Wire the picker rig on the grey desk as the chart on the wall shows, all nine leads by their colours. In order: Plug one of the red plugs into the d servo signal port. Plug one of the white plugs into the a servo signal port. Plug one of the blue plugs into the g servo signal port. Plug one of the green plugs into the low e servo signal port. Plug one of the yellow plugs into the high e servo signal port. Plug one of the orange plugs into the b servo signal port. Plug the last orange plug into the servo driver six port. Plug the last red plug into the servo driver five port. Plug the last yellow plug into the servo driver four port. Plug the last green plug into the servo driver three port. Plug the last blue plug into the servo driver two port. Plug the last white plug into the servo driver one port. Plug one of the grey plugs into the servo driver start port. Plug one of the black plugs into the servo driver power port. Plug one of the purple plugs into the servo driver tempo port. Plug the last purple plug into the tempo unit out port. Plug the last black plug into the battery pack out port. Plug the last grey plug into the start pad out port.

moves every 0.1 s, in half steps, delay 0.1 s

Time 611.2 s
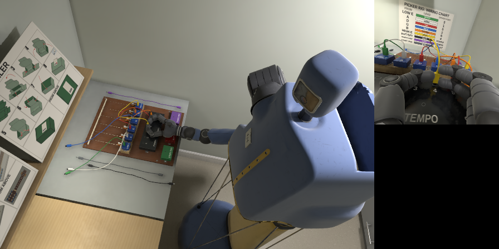C556 R485873493403506523522485596006t500485658i515512659m485514659e670826454

hold
hold
R499502499500502500500
hold
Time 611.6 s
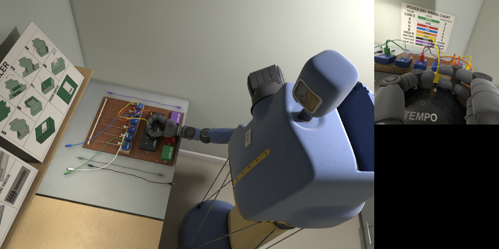C556 R486873493403506522521485597006t500485658i515512659m485514659e670826454

R499502499
hold
hold
Rt500507497i500495498m500494498
R499502499t500509495i500492497m500492497
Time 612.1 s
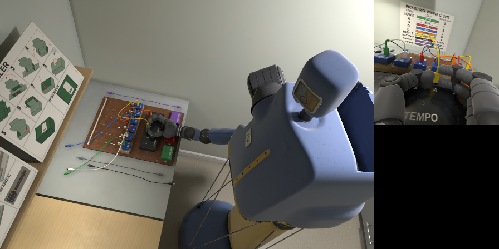C556 R486873493403506523522485596006t500485658i515512659m485514659e670826454

R499504499499502499500
Rt500510494i500492496m500491497
R499506499497500497500
R499508501497496497500
